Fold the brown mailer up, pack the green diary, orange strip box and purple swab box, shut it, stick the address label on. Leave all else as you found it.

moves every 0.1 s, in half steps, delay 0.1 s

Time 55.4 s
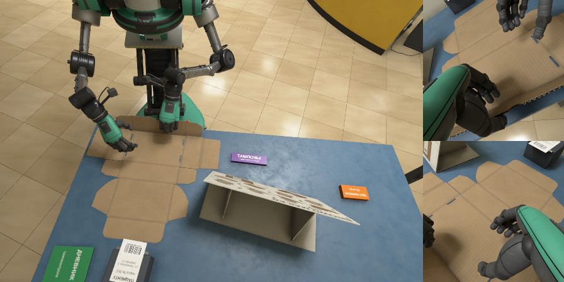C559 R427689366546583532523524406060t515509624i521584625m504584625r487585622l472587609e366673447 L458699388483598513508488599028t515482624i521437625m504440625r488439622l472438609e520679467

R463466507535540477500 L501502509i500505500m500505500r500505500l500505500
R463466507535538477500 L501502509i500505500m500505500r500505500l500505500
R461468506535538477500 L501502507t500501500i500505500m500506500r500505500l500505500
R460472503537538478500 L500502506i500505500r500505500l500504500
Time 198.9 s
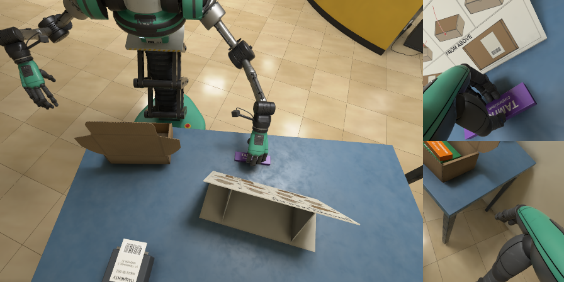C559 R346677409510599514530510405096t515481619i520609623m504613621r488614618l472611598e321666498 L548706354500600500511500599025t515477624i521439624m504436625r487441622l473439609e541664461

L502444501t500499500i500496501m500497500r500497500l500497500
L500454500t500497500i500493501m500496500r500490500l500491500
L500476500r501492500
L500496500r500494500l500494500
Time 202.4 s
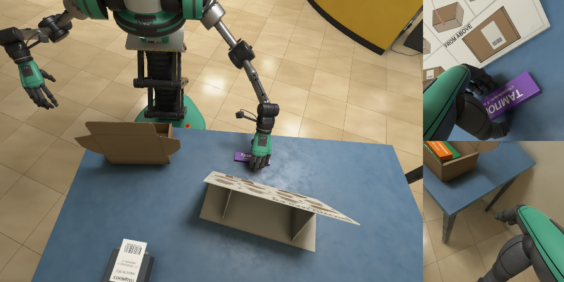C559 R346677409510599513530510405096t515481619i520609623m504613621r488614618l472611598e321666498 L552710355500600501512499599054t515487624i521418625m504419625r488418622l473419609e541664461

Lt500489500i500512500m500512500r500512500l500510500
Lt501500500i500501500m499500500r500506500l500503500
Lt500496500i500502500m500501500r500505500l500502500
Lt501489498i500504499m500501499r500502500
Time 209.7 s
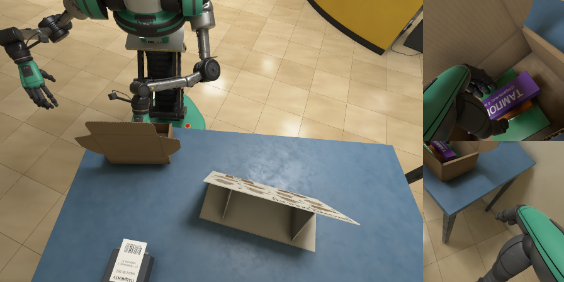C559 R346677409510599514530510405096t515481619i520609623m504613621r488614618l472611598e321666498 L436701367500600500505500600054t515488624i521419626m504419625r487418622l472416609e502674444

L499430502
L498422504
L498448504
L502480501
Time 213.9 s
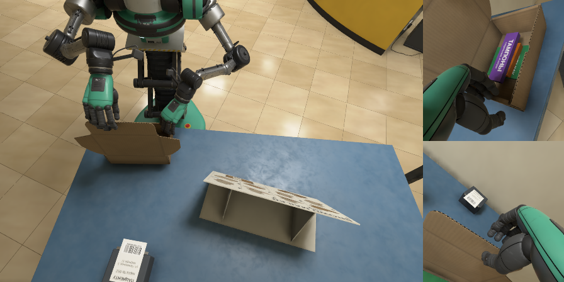C559 R432640347500598482500482402026t515526624i521567625m504568625r487568621l472570609e371636425 L467691382500600499570501571029t515475624i521431625m504431625r487430622l472428610e535669460

L501514503
L501514503
hold
L503514503m501498502
hold
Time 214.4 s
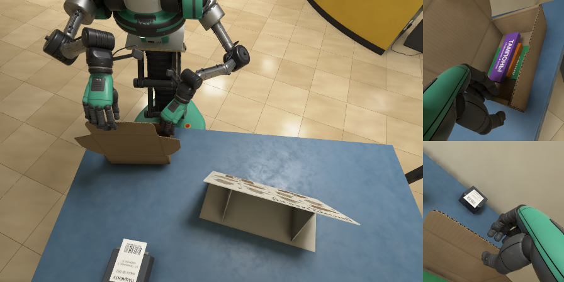C559 R432640348500598482500482402026t515526624i521567625m504568625r487568621l472570609e371636425 L467692381499600498570502571029t515475624i521431625m504432624r487430622l472428610e536669460

hold
L501514503m500498503
hold
R500500500t500503500i500497500m500497500r500498500l500497500
Rt500505500i500495500m500495500r500496500l500495500 Lm500497503
R501502503497500501500t500505500i500495500m500495500r500496500l500495500
R500502504t500504500i500495500m500495500r500496500l500495500 Lm500496503
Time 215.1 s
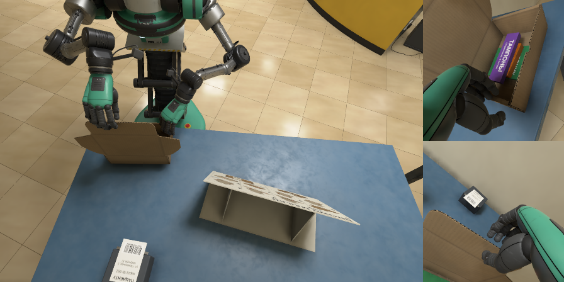C559 R432640348500598482500482402019t515530624i521563625m504564625r487565621l472567609e371637425 L467692381499600498570502571029t515475624i521431625m504432624r487430622l472428610e536669460

R500500504497500501500t500504500i500495500m500495500r500496500l500495500 Lm500496504
R502500505497500501500t500504500i500495500m500495500r500496500l500495500 L501516503m500495504
R501502507496500500500t499504500i500494500m500494500r500496500l500495500
R500502511494500500500t499504500i500494500m500494500r500496500l500495500
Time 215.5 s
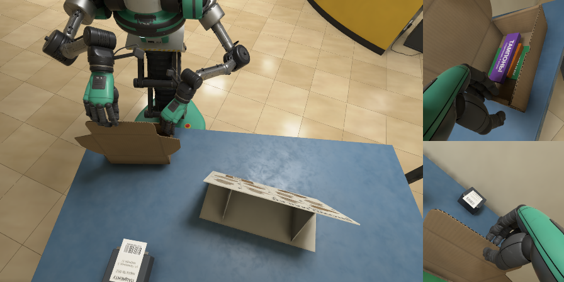C559 R432640349499598480500480402008t516534624i521558626m504558626r487560621l472560609e369638426 L467692381499600498570502571029t515475624i521431625m504432625r487430622l472428610e536669460

R500502515492500499500t500505500i500494500m500494500r500496500l500495500
R501504520489500500500t500505500r500495500l501495500 Lm500494503
R501506524487500501500t500501499m500499499r500494500l501495500 L503516503
R500514532482500501500t501505498i500496498m500498498r500492500l500494500 Lm500493503
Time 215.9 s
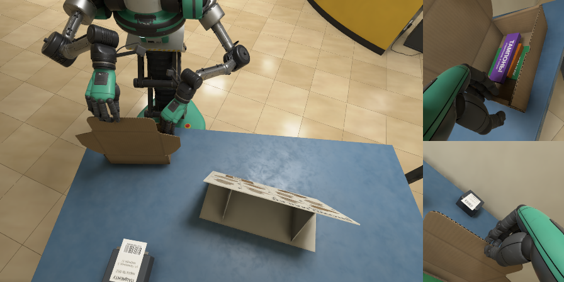C559 R432640353500596472500472404000t515538625i521553626m504553626r487554621l472554609e366641427 L467692381499600498570502571029t515475624i521431625m504432625r487430622l472428610e536669460

R501522541478500500500t501509496i499494497m500497498r500497500
R499532540474500500500i499496498 Lm500493503
R500542532470500499500r501497499
R500552522470500501500t501507498i500495498r501496498
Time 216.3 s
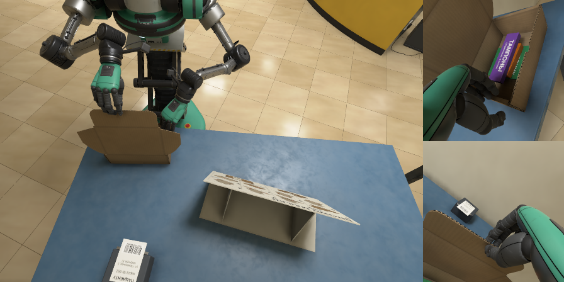C559 R432642361500589454500454411000t515539623i521553626m504553625r487553623l472549609e358649432 L467691382499600498570502571030t515475624i521431625m504430625r487430622l472428610e536669461

R500562515472500500500r501496498e467536528 Lm500495503
R501580507481500499500
R500588500487500499500 L499518497
R501578492492500499500t501510497i500495499m501497499r501500500 Lm500496503
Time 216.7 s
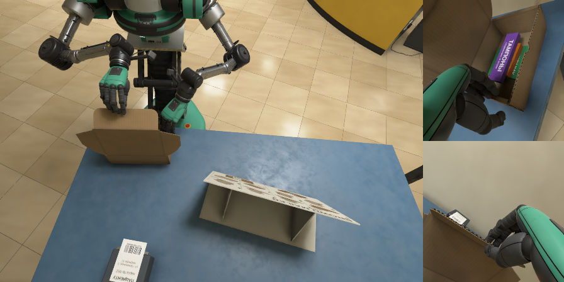C559 R432652365499578437500437422003t515535625i521552625m504554625r488551621l472548609e353656437 L467691382499600497570502571030t515475624i521431625m504430625r487430622l472428610e536670460

R500574485i500497499r500499500
R500570472504500500500t501514496i499495498r500501500
R500558463506500500500e503506503
R499542465507500499500t501505499r499500500l500504500
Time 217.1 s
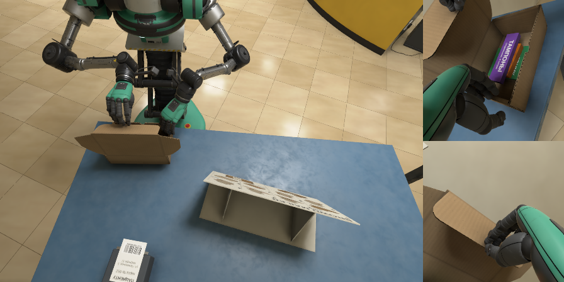C559 R432665362499577436500436423000t515541623i521551625m505551625r488550621l472549609e353660439 L467691382499600498570502571029t515475624i521431625m504431625r487430622l472428610e536669460

R499526471507500499500i500496499r499500500
R500514483r500499500
Rt501506498m500499500
Ri500496499
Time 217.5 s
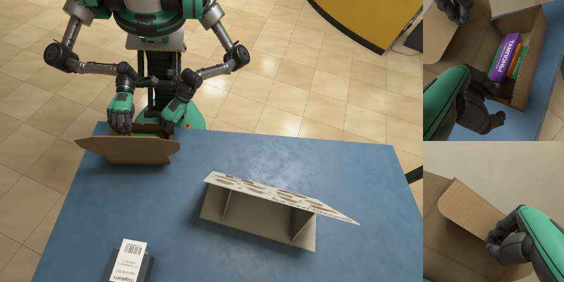C559 R432669358500579438500438421000t515541624i521551625m505551624r487550621l472552609e353660439 L467691382499600498570502571029t515475624i521431625m504431625r487430622l472428610e536669460

hold
Rt501501500i500498499r500501500
Rt501502500 Lm500493503
hold
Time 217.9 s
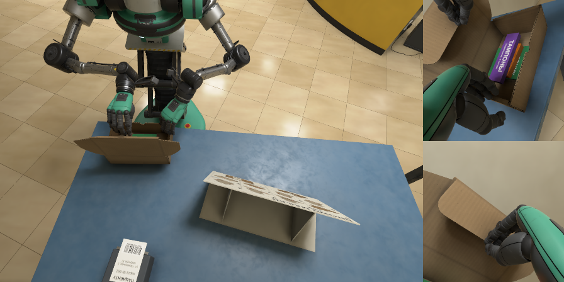C559 R432669358500579438500438421000t515540624i521550625m505550625r488550621l472553609e353660439 L467691382499600498570502571029t515475624i521431625m504431625r487430622l472428610e536669460

R498502506t500498500i500503501m499505501r500505501l500505500
R497502514t500490500i500512501m499513501r500509500l499512501
R494502519t500485500i501517500m500513500r500518501l500515500
R492502520t500487500i500517500m500511500r500514500
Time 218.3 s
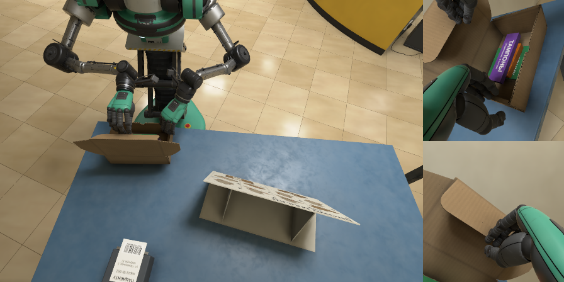C559 R431669361500579438500438421013t515532624i521560626m504560625r488560622l471563610e352660440 L467691382499600498570502571029t515475624i521431625m504431625r487430622l472428610e536669460

R478500523505496493500m500513500r500509500l501508499
R457498526511490483500i499507500m500508501
R431496526519484473500i499502499e403476553
R411492522526480463500i500499500m500502501l500501500e385458570
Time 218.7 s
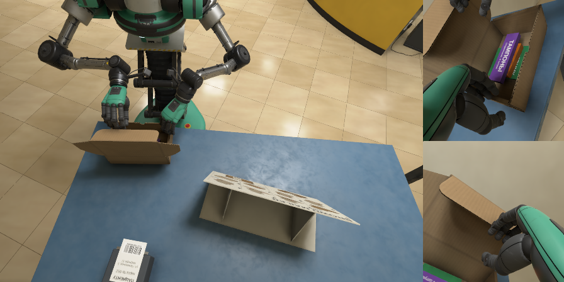C559 R423669367513582444499444417031t515525624i521571625m504571625r487569622l472571609e340659447 L467691382499600498570502571029t515475624i521431625m504431625r487430622l472428610e536669460

R399486504530484458500i500498500e392446575 L502514501
R395482481532490457500e415440567 L504508502m500493504
R395476466533496455500m500499500e435440554 L511492500
R395474460533500455500e454446540 L516474498506496500500
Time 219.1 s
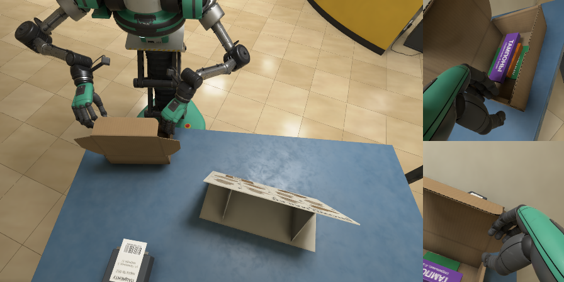C559 R403666366542584465492465407031t515524624i521569625m504571626r487569622l472572609e321647461 L468691382500600499570501571031t515475624i521431625m504427628r487430622l472428610e536669460

R402474454532502457500 L522464489506486507500
R413474450531506456500m500499500 L526460485505476515500m500504498
R436480444527514455500 L532464480509464521500m500506497
R461488441522518457500 L536468476511456526500m500505497
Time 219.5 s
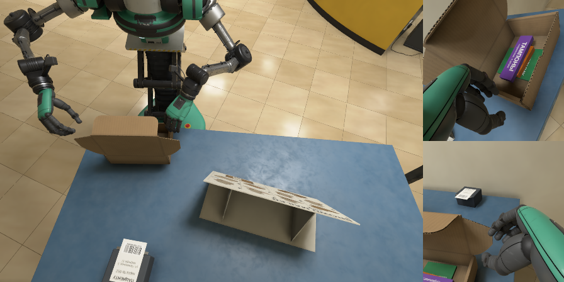C559 R386661356567572480480491402030t515524624i521569625m504570625r487569622l472572609e318642463 L472683379490599503557504582031t515475624i521431625m504428627r487430622l472428610e538668460

R484496459513514473500 L537472472510452528500
R495500485 L538472470510450528500m500501499
L537470472512450529500
R499500502 L536470476512452529500
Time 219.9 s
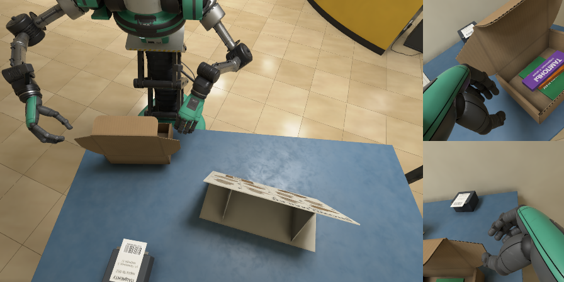C559 R384659350574564480474500403030t515524624i521569625m504569625r487569622l472572609e320643460 L480676373467595503523505597030t515475624i521431625m504431625r487430622l472428610e538668462

L535470473510454528500
L532470468508456529500
L525466454505462535500
L520464441501468541500
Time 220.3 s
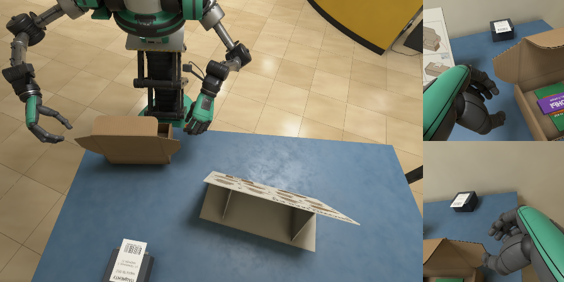C559 R384660350574564480474499403030t515524624i521569625m504569625r487569622l472572609e320644460 L485669365446584495491500600030t515475624i521431625m504431625r487430622l472428610e537670462

L514460428496474548500
L509462424491480548500
L503476450492488529500
L500490483
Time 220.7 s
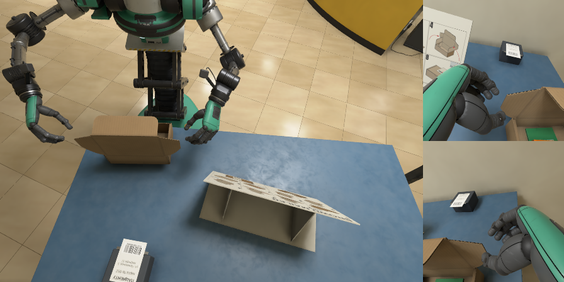C559 R384660350574565480474499403030t515524624i521569625m504569625r487569622l472572609e320644460 L487661352426565484477498597030t515475624i521431625m504431625r487430622l472428610e531672458

L500498500499498502500
hold
R502500501 L498502499
R511508494 L487506495498498499500
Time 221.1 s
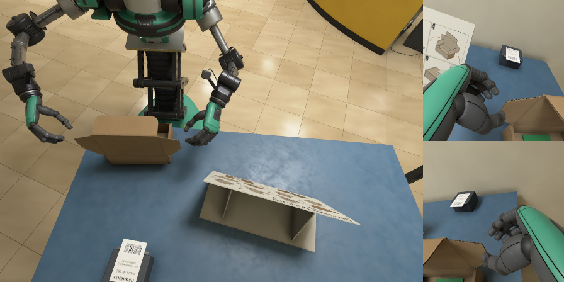C559 R384660350574564480474499403030t515524624i521569625m504569625r487569622l472572609e320644460 L487661351425563482476498597030t515475624i521431625m504431625r487430622l472428610e530672457

R522518487503498499500 L478512491
R527520487 L474516489499498497500
R526520489 L476516490499498497500
R523518492 L479516494
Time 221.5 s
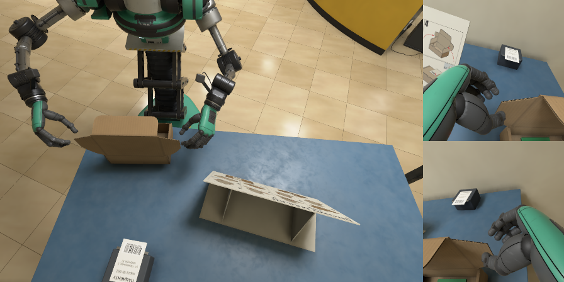C559 R389664348574564481475501403030t515524624i521569625m504569625r487569622l472572609e323646457 L482664348426564481474500597030t515475624i521431625m504431625r487430622l472428610e527673456

R522516494 L480516496498498499500
R519514495 L480516496
R517514496 L481514494
R510510497 L488508497
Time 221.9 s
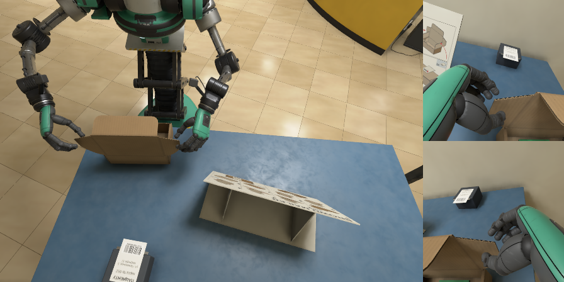C559 R393667346574564481475501403030t515524624i521569625m504569625r487569622l472572609e325648455 L478667347426564480474500596030t515475624i521431625m504431625r487430622l472428610e525675456

hold
hold
hold
Rt500504500i500495500m500495500r500495500l500495500 Lt500497500i500504500m500505500r500505500l500505500
hold
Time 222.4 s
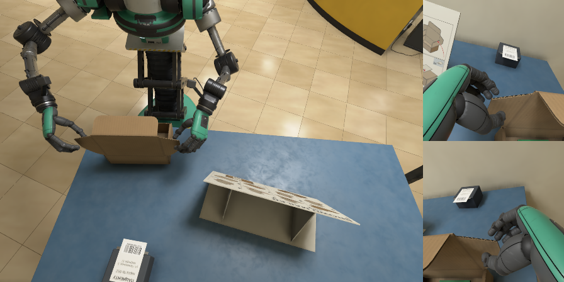C559 R393668346574564481475501403028t515525624i521568625m504568626r487568622l472570609e326648455 L477668347426564479474500596028t515475624i521432625m504432625r487432622l472429610e525675456

Rt500504500i500495500m500495500r500495500l500495500 Lt500497500i500504500m500505500r500506500l500505500
Rt500504500i500495500m500495500r500495500l500495500 Lt500497500i500504500m500505500r500506500l500506500
Ri500495500m500495500r500495500l500495500 Li500504500m500505500r500506500l500506500
Rt500503500i500495500m500494500r500495500l500495500 Lt500497500i500504500m500505500r500506500l500506500
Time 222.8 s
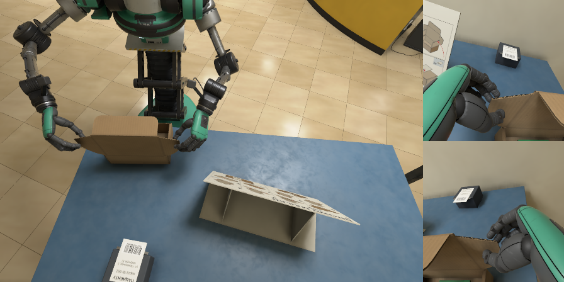C559 R393668346574564481475501403016t515530624i521561625m504561626r487561622l472563609e326648455 L477668347426564479474500596018t515471624i521437625m504439625r487440622l472437610e525675456

Rt500503500i500495500m500494500r500495500l500495500 Lt500497500i500504500m500505500r500506500l500506500
Rt500504500i500495500m500494500r500495500l501495500 Lt500497500i500504500m500505500r500506500l500506500
Rt500504500i500495500m500494500r500495500l501495500 Lt499496500i500505500m500505500r500506500l500506500
Rt500504500i500494500m500495500r500494500l500495500 Li500505500m500505500
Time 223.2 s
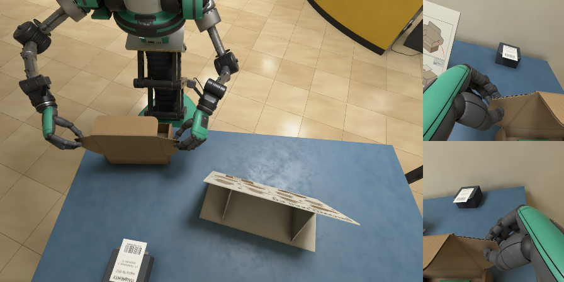C559 R393668346574564481475501403006t515534624i521556626m504555626r487556622l472558609e326648455 L477668347426564479474500596010t516468624i521442625m504444625r487446622l472444610e525675456

Rt500504500i500495500l500496500 Lt500496500i500505500m500503500
Rt500504499i500498499m500498499r500494500l500494500 L500500500t500496500i500505500m500499499
R502500501t501513495i500495497m500497497r500497499 Lt500496501i500504500m500498500
Rt502520492i499493496m500495497r501496498 Lt500497499i500502499m500503499r500503500l500504500
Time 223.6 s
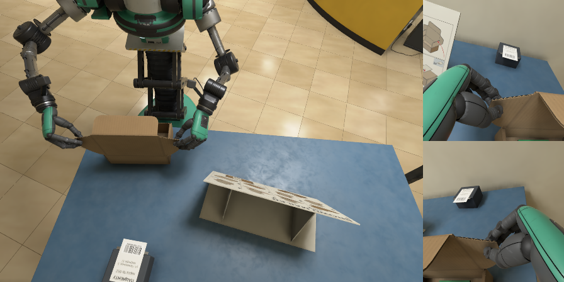C559 R393668346574564481475501403000t515536624i521550625m504552626r487551623l472550609e326648455 L477668347426564479474500596002t515463625i521448626m504445625r487449622l472447610e525675456

Rt502520492i499493496m500495497r501495498 Lt501490496i499506497m500506498
Rt502520493i499492497m501493497r501496498l500499500 Lt502483492i499510495m500508497
R501500509500508500500 L499500508500494500500t502481492
R502500522500518500500r501496498 L498500521502484501500i499510496r501504498
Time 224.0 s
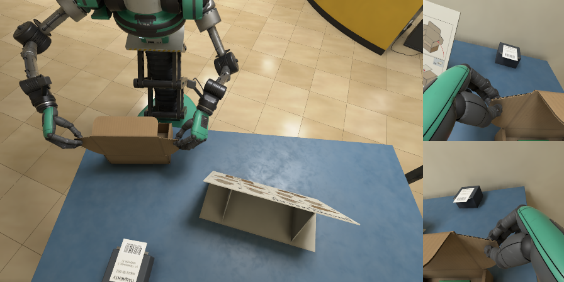C559 R394668347574565479473500404000t515538624i520550625m504552625r487551622l472549609e325648455 L477668348427564478472501596000t515461623i521449625m504447625r487451622l472451610e525676456

R506500533500526500500i500491496 L496498531502476501500
R507502535500528500500 L495500533500472500500r501505498
R511502532500528500500e493506517 L492500531500472500500
R514502529500528500500 L489500528502474501500
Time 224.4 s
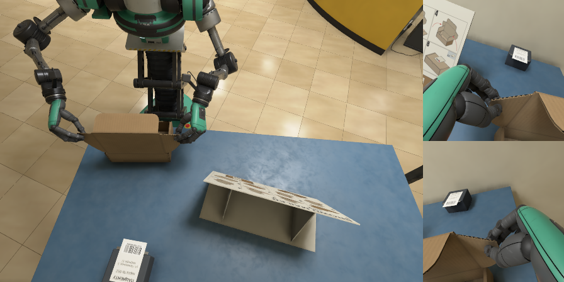C559 R394668353568565465455499411000t515538624i521550624m505552626r487551622l472549609e323649460 L477668354432565465454501589000t514462623i520450625m503447625r487451623l472451610e524680463

R517502526501526498500 L485502526501474503500
R520504525499526497500 L481504525501474503500
R523504524499526497500 L478504523499474502500
R525506523500526496500 L474506522498474504500
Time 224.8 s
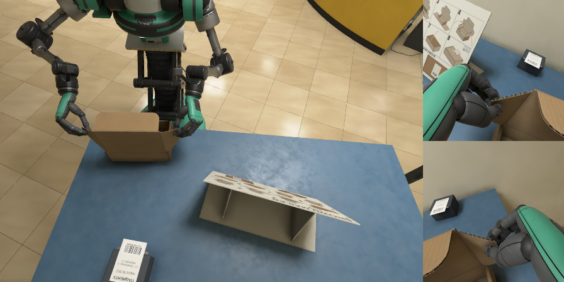C559 R397668358560564451438499422000t516538624i522551625m505551625r487549621l472549609e324653460 L475668359440564452438501578000t515462623i520449625m504448625r487452622l472451610e519684467

R528506522498526495500 L472506521498474506500
R530508523496526494500 L470508520497474507500
R529510520496524494500t500518492i498489495r500500501 L471510518495476507500
R530510516495522496500 L470510516496478505500
